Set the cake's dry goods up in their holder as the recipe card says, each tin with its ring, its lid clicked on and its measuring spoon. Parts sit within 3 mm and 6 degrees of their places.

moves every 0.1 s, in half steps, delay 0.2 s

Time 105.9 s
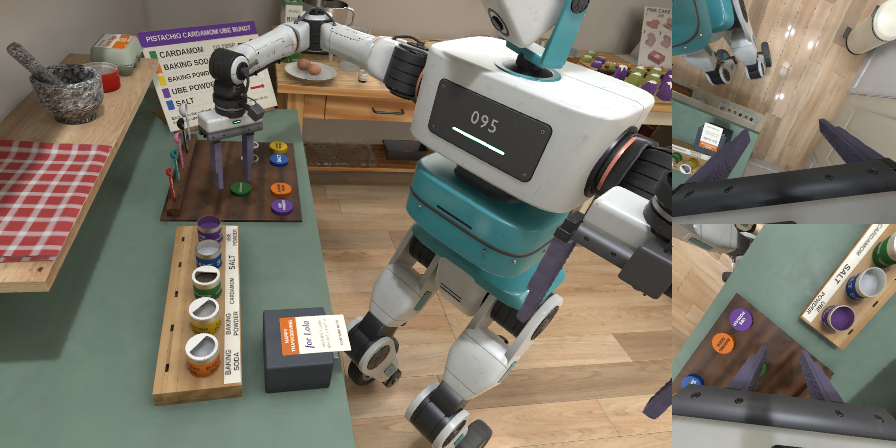C538 R455644468500600499423499436061e497572531 L576590318500600500565500424128e643553305

R501512610
R499514609e560520523
R497516608
R498520606
R499524605
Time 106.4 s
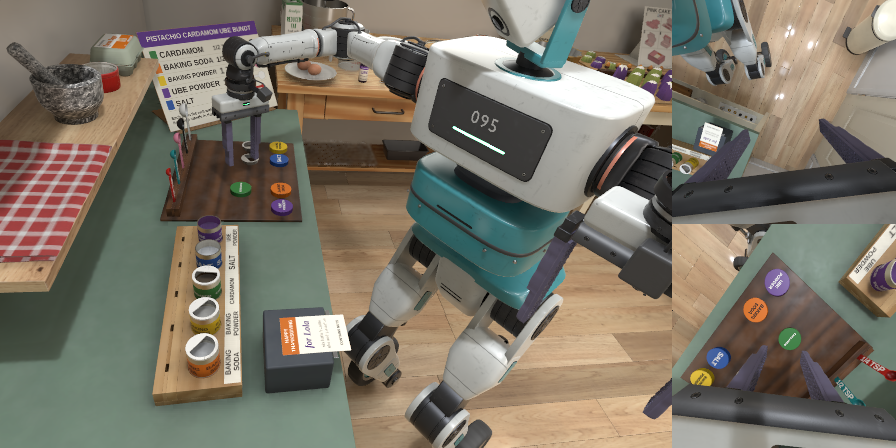C538 R455647499500600499423499436061e517579542 L576590318500600500565500424128e643553305

R500528598e534510508
R500532580
R500534558502498501500
R501528534
R498520513
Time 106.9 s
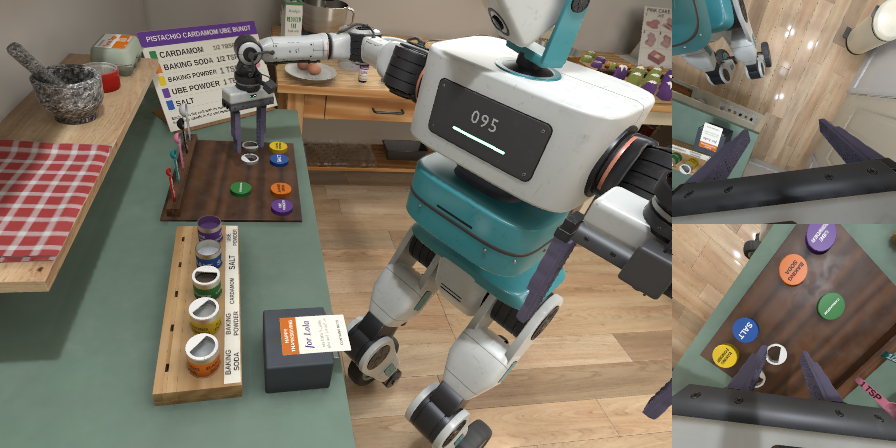C538 R455655525500600499423499436061e527581545 L576590318500600500565500424128e643553305

R498512504
hold
hold
R501500498
hold
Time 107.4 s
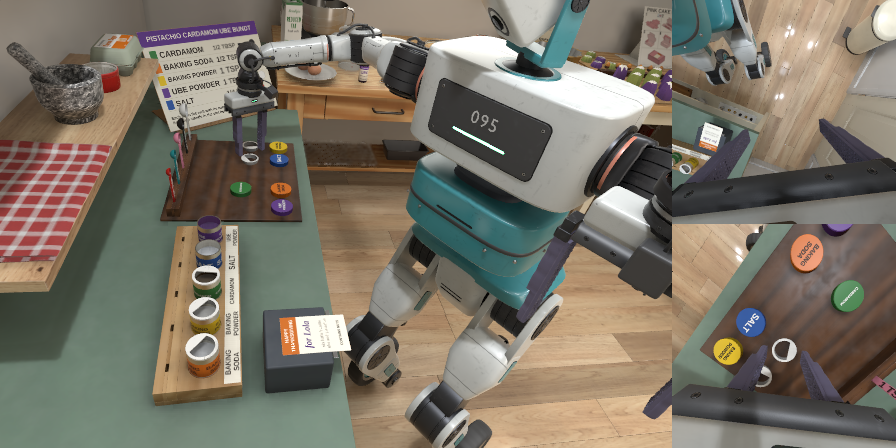C538 R454659530500600500424500435061e527581545 L576590318500600500565500424128e643553305

hold
hold
R498508499
R498516499
R498524499
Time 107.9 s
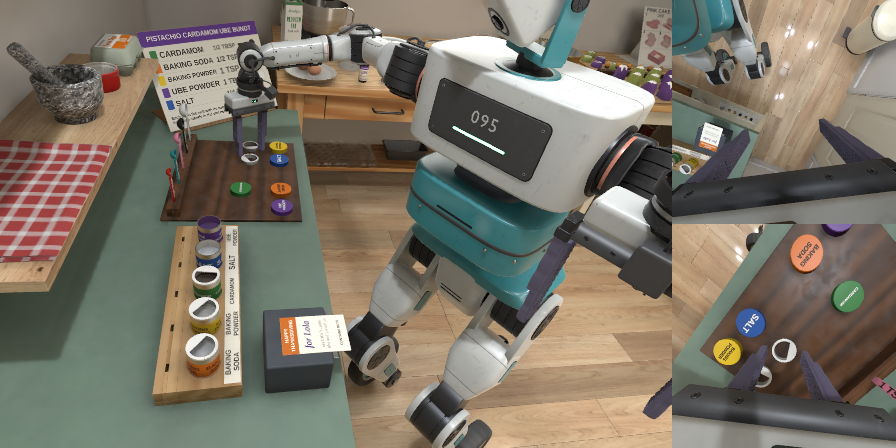C538 R455660530500600500424500435061e528581545 L576590318500600500565500424128e643553305

R498526499500500500492e495510497
R500520500
R500512500
R500506500
R500502500
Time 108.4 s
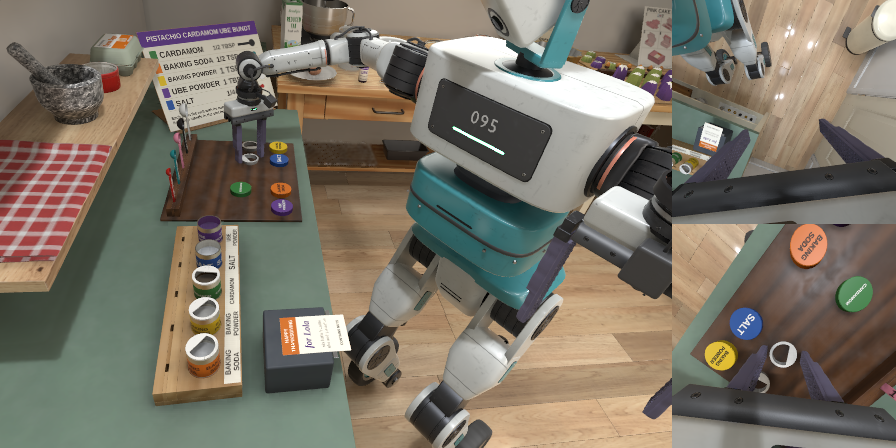C538 R454665530500600500424500435061e526582544 L576590318500600500565500424128e643553305

hold
R500500500500500500460
R500500500500500500460
R500500500500500500490
R500500500500500500490
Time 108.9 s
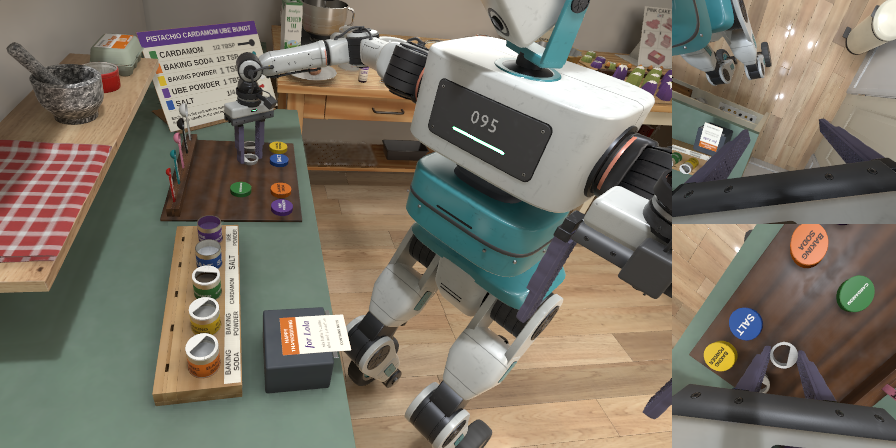C538 R454666530500600500424500435049e526582544 L576590318500600500565500424128e643553305

R500500500500500500490
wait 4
R500490496
R500480487
R500474460
R499474430
R496472411e472498493
R497472403e465500489
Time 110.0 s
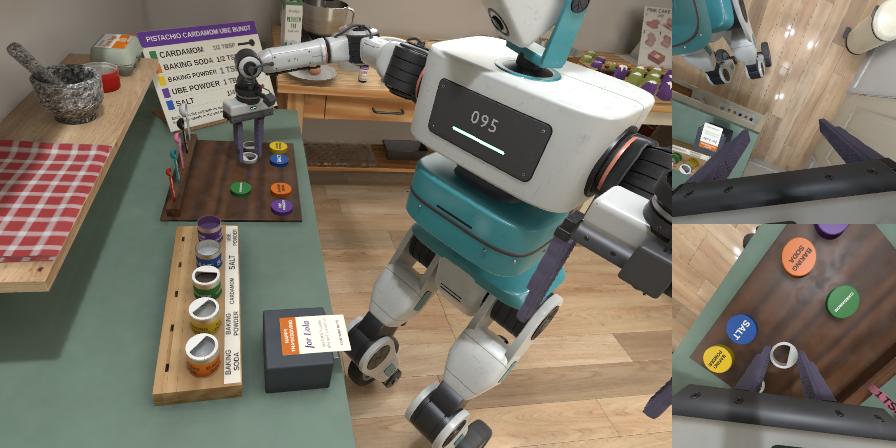C538 R454662524500600500424500435049e526581544 L576590318500600500565500424128e643553305

R498472401e458496486
R498470401
R498470401
R496472400498500499500
R497472398
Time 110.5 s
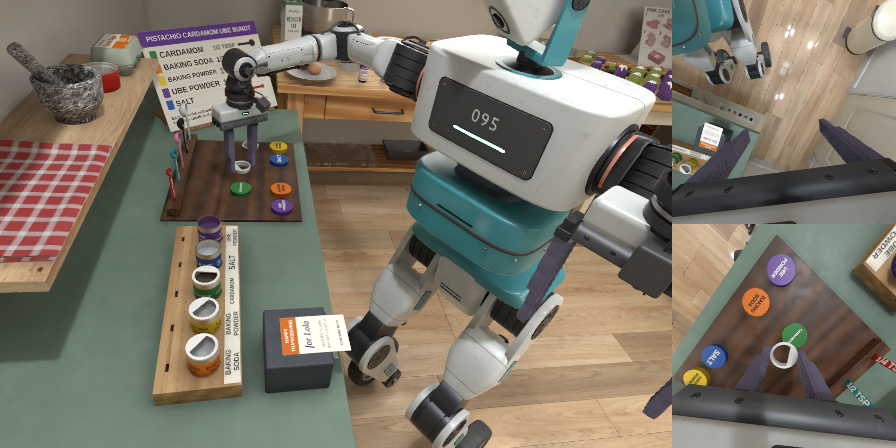C538 R454653497500600500424500435049e516579541 L576590318500600500565500424128e643552305

R496470400
R498470401
R498472401
R496472400
R496472400
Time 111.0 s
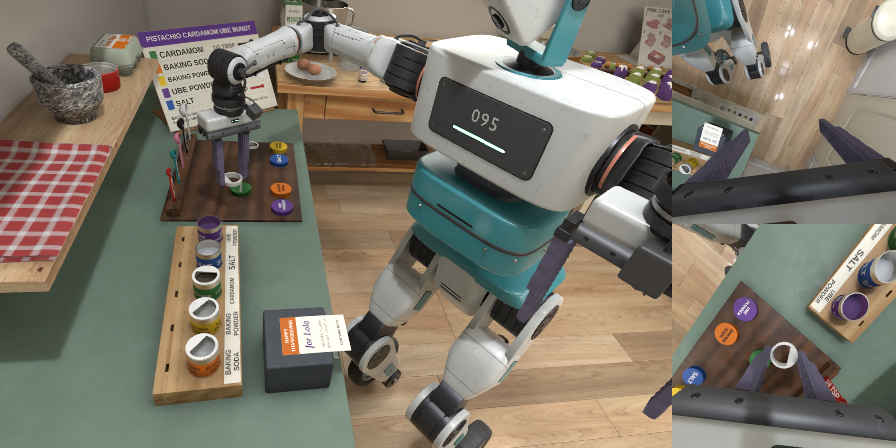C538 R453645469500600500424500435049e497572532 L576590318500600500565500424128e643552305

R498472401
R498472401
R496474400e452466422
R497478398
R497484403
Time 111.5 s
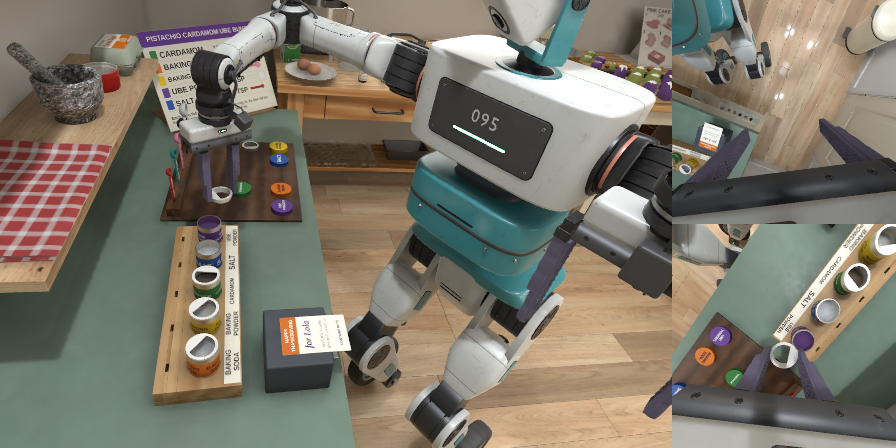C538 R453638441501600500424501435049e480564513 L576590318500600500565500424128e643552305

R499496408
R497510420
R498522441
R498534468
R498540490
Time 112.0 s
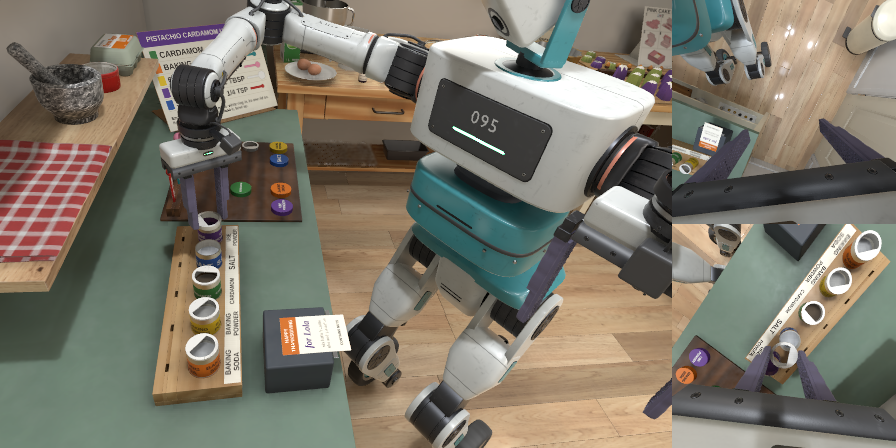C538 R452637416501600500424501435049e471558490 L576590318500600500565500424128e643553305

R498532499
R500520500
hold
hold
R499500502
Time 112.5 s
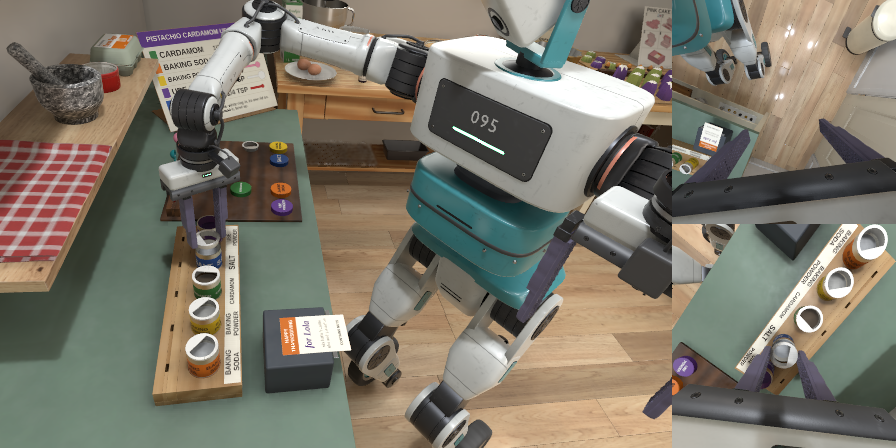C538 R452645414500600500424500435049e469561485 L576590318500600500565500424128e643553305

hold
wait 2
R500502500
R500508500
R500512500
R500512500
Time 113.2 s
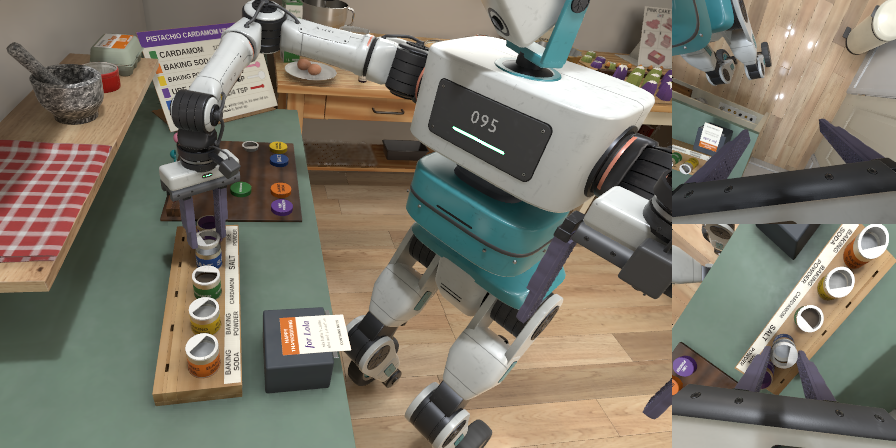C538 R452645414500600500424500435049e469561485 L576590318500600500565500424128e643553305

R500510500e500494496
R500510500e500494496
R500510500e499502497
R500512500
R500512500
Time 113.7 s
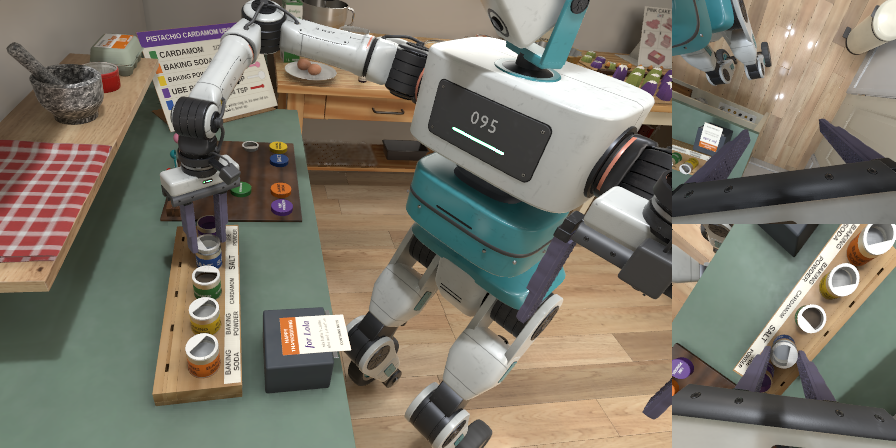C538 R452648414500600500424500435049e469561485 L576590318500600500565500424128e643553305

hold
R500504500
hold
hold
R500502500500500500514
R500500500500500500512
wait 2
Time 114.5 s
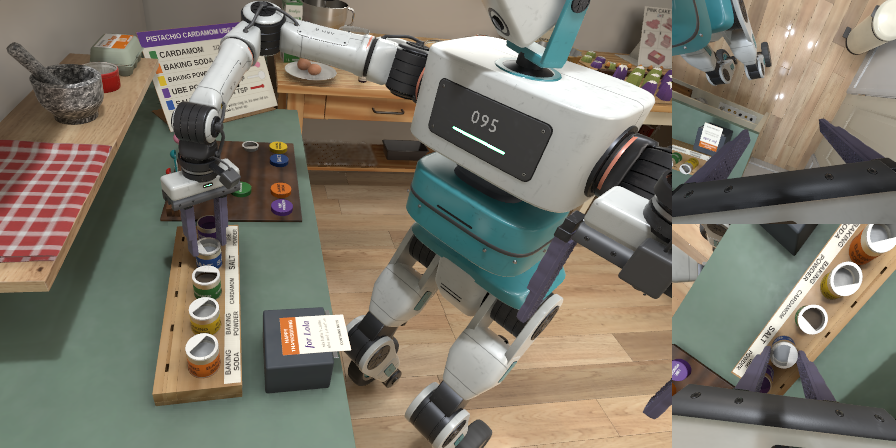C538 R452650414500600500424500435049e469562484 L576590318500600500565500424128e643553305

hold
hold
hold
hold
R501486503
R500472509
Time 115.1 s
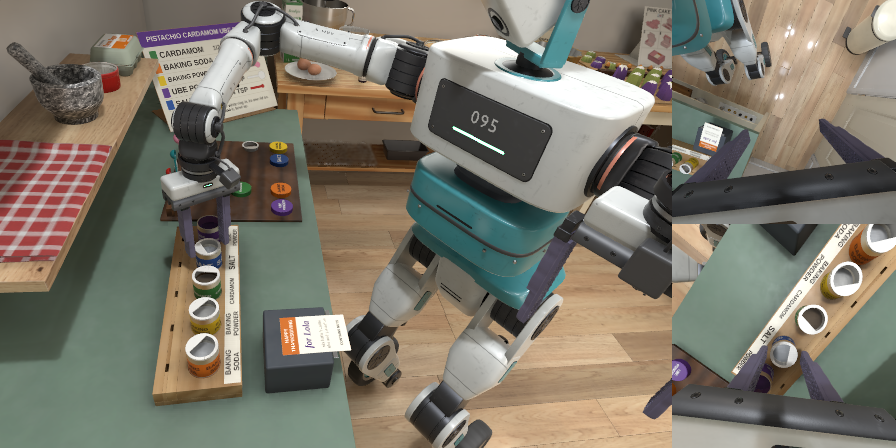C538 R452650414500600500424500435061e469562484 L576590318500600500565500424128e643553305

R500466536
R500468567
R499476591500502500500
R501488606500504500500
R501496610
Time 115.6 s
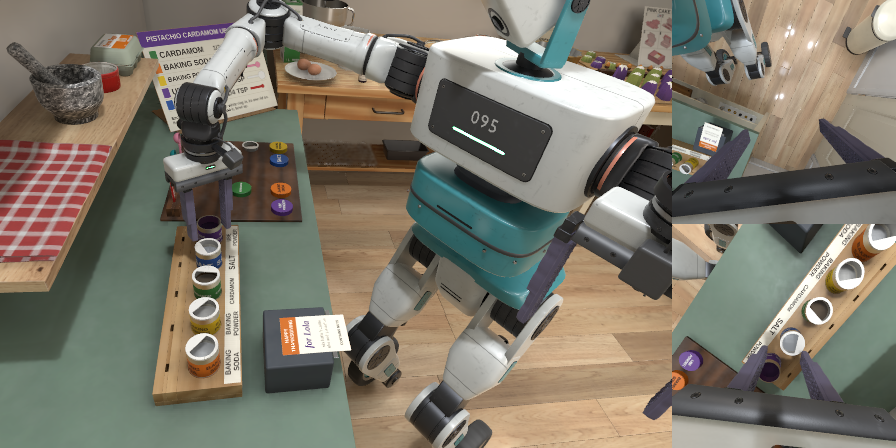C538 R452643422500600499424500435061e471561493 L576590318500600500565500424128e643553305

R502500608501502498500
R500502607503504499500
R501506610503504499500
R501508610
R499508609501502498500
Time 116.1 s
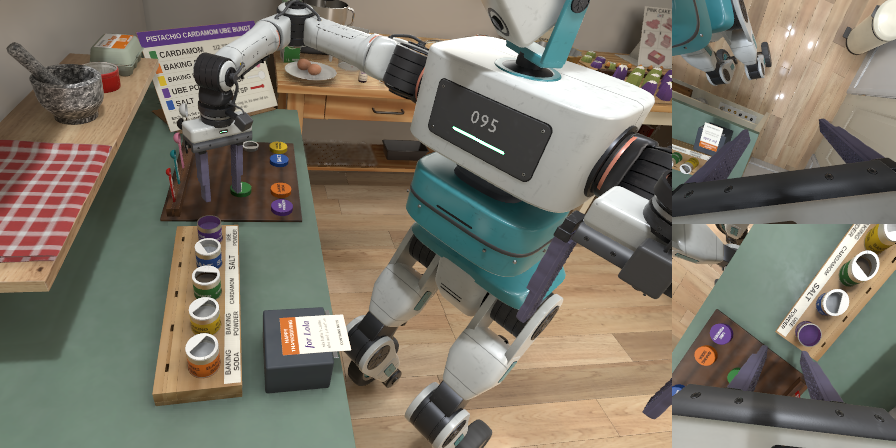C538 R452642451500600499422499438061e485567519 L576590318500600500565500424128e643553305

R499508609503504499500e570534553
R501510610502504501500e568536543
R502510608e570530539
R500508607502504501500e562528529
R500510607503504499500
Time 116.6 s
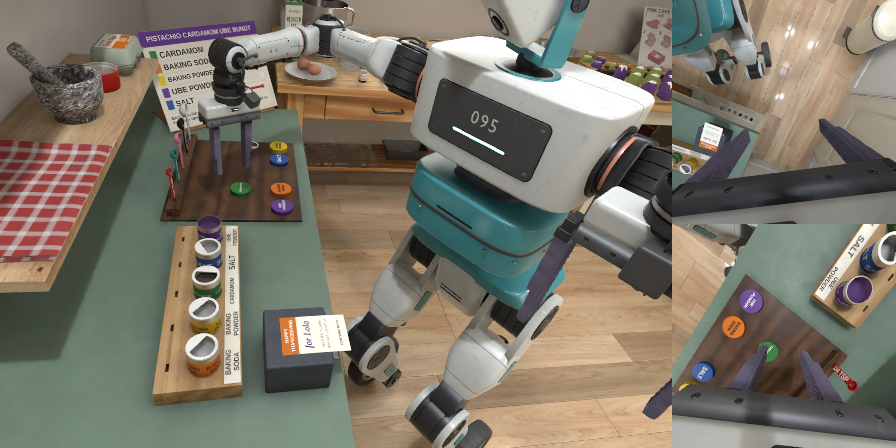C538 R452644482500600499420499440061e505577536 L576590318500600500565500424128e643553305

R499512609501504498500
R501512610
R500512607502502501500e541512512
R500516607502504501500e534512508
R500520607502504501500e526506506
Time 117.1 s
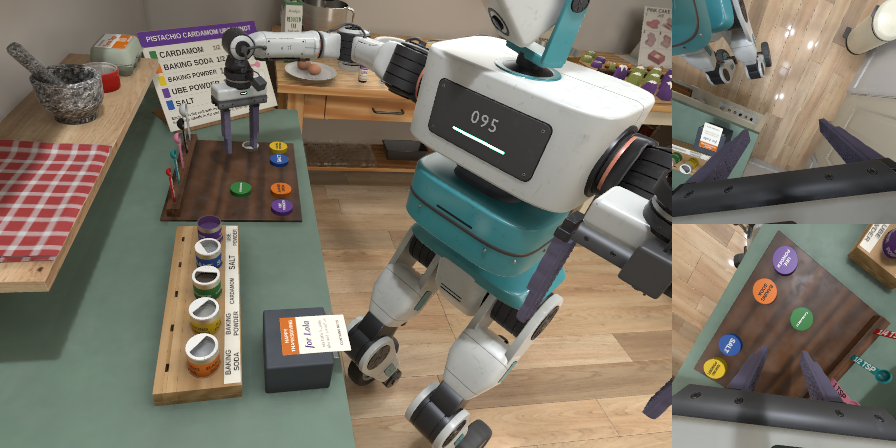C538 R452647512501600498418500442061e520582543 L576590318500600500565500424128e643553305

R499524605e516504504
R500528598502502501500e508504502
R500532580e504504500
R500534558
R498530530
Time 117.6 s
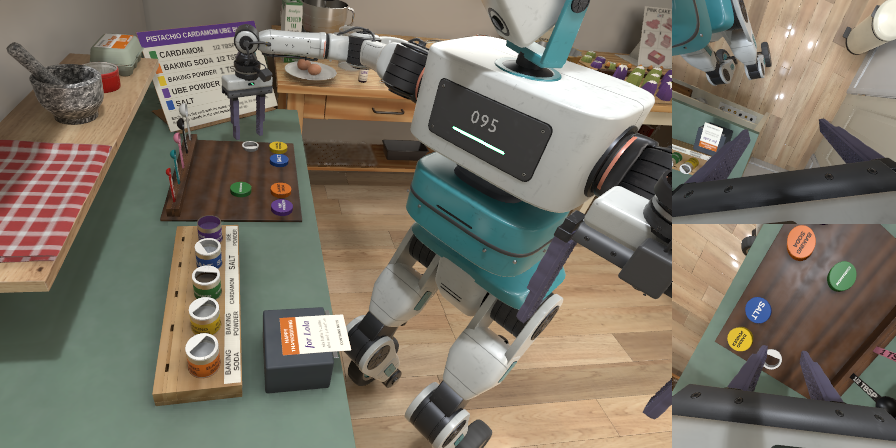C538 R452653541500600498417499444061e527584544 L576590318500600500565500424128e643553305

R499522511
R499510502
R499504502
hold
R500500500
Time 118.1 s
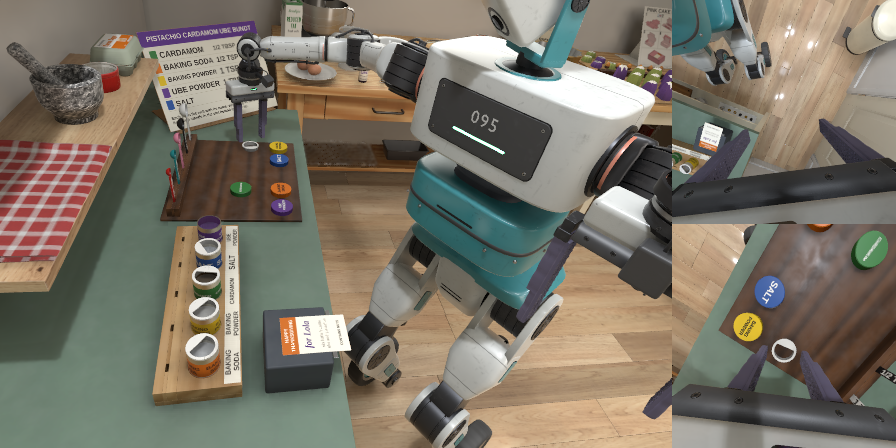C538 R452659549500600499417500444061e526585544 L576590318500600500565500424128e643553305

hold
hold
R500508500
R498516499
R498522499
R498526499500500500492
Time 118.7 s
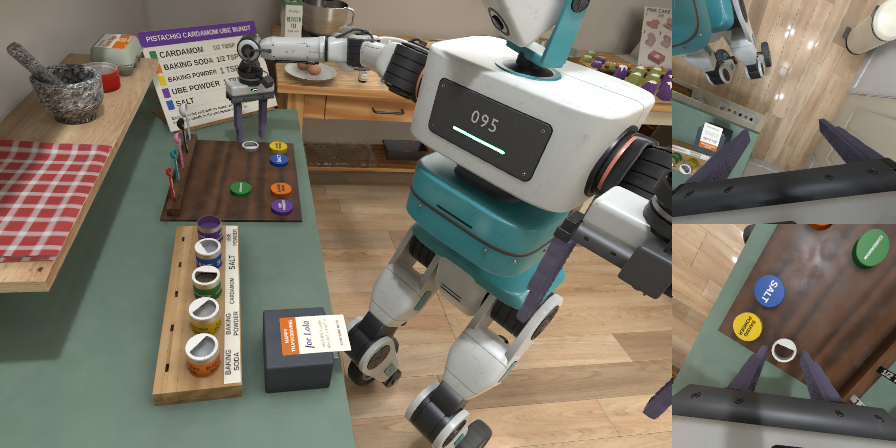C538 R452660549500600499417500445061e526585544 L576590318500600500565500424128e643553305

R500522500
R500512500
R500506500
Re501508498
hold
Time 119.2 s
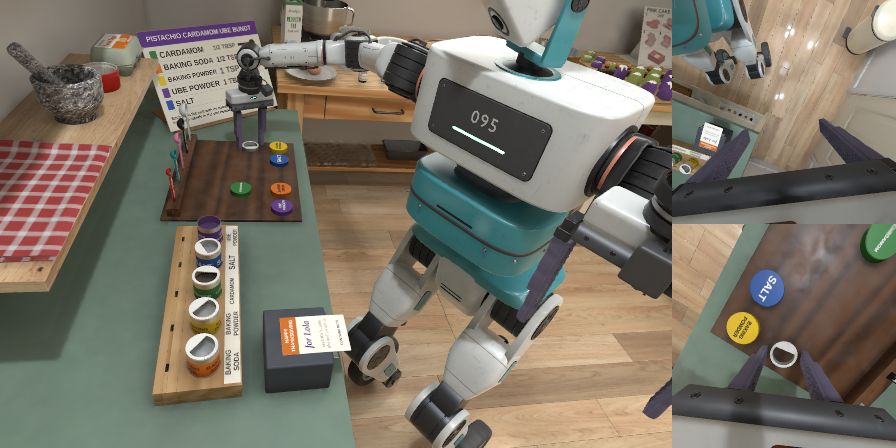C538 R451666549500600499417500444061e525585544 L576590318500600500565500424128e643553305

R500500500500500500460
R500500500500500500460
R500500500500500500490
R500500500500500500490
R500500500500500500490
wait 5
R500490496
R500480487
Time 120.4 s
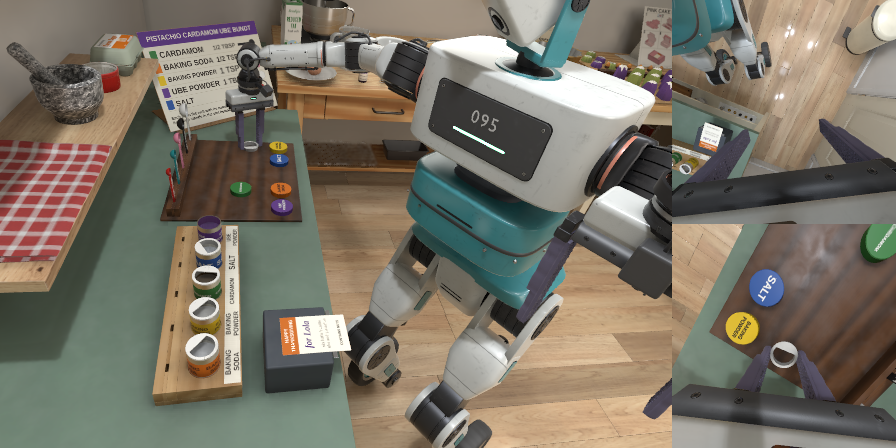C538 R451666549500600499417500445048e525586543 L576590318500600500565500424128e643553305

R500476460
R497474429
R497472411e494498499
R497472403e484500496
R496472400e476496495
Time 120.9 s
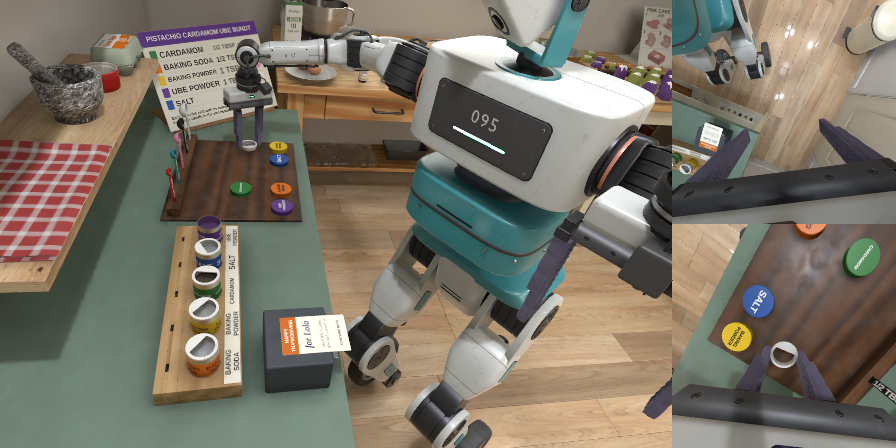C538 R451661540500600500417499445048e526584544 L576590318500600500565500424128e643553305

R496472400e470496492
R496470400e467494490
R496470400e459486488
R496472400e453482486
R496472400e449482481
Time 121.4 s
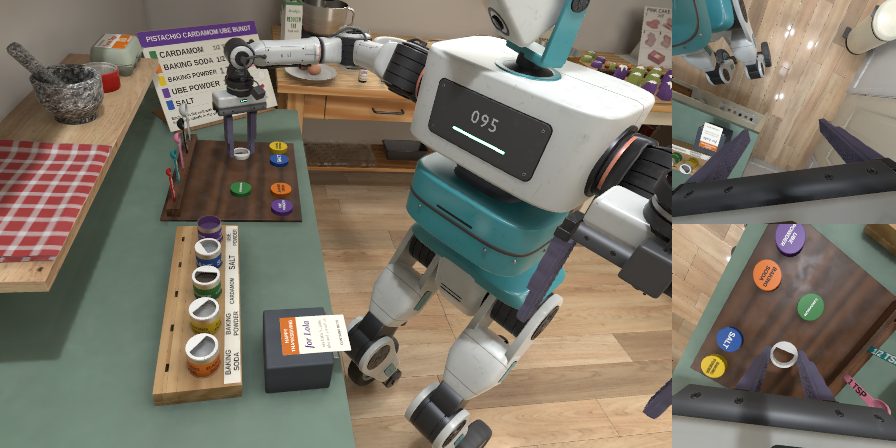C538 R450653513500600500417500445048e520583542 L576590318500600500565500424128e643553305

R496472400e445480477
R496472402e441480470
R496472400
R496472400
R498474401
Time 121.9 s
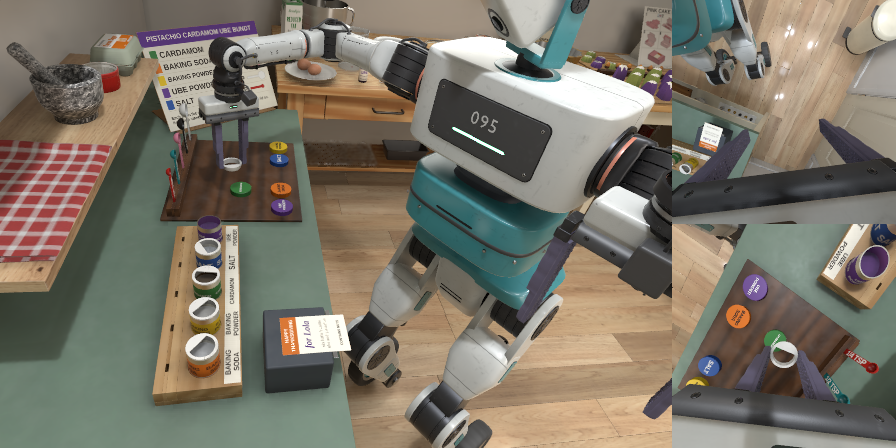C538 R449645485500600500417500445048e505578536 L576590318500600500565500424128e643553305

R496472400
R496474400
R496476402
R495482403
R496492406
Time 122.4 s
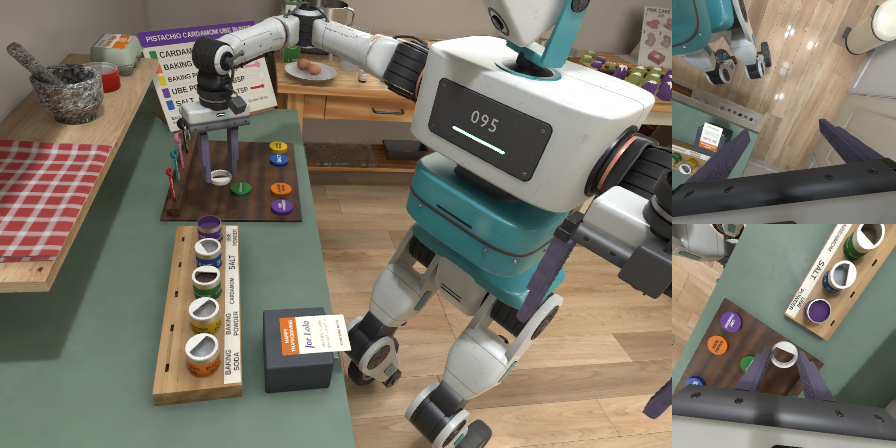C538 R449637458500600500417500445048e487567522 L576590318500600500565500424128e643553305

R498510423
R497524443e474486449
R498536468
R499538488
R500532500
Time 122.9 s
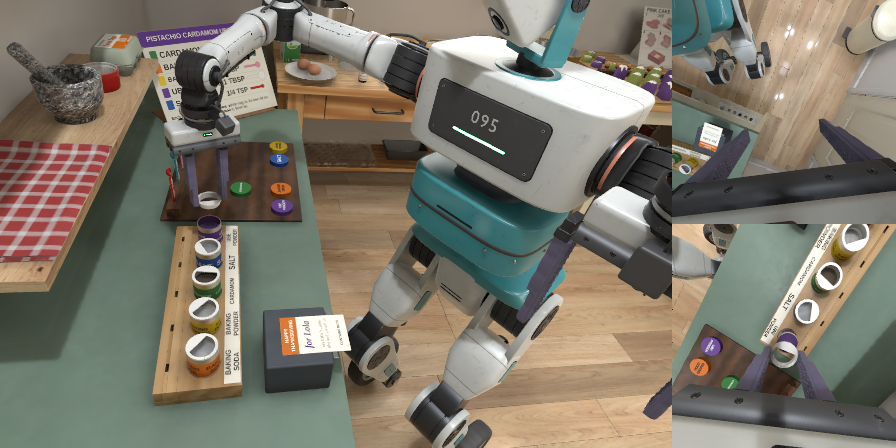C538 R448638435500600500417500445048e476560504 L576590318500600500565500424128e643553305

R499518502500500500500
R499508502
R500504500
hold
hold
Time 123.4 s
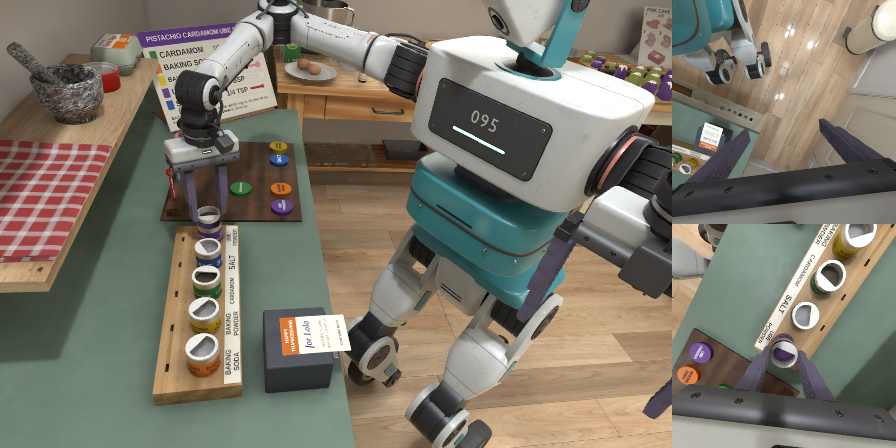C538 R448645433500600500417500445048e475561502 L576590318500600500565500424128e643553305

hold
R500502500
R499506502
R499510502
R500512500
R500512500
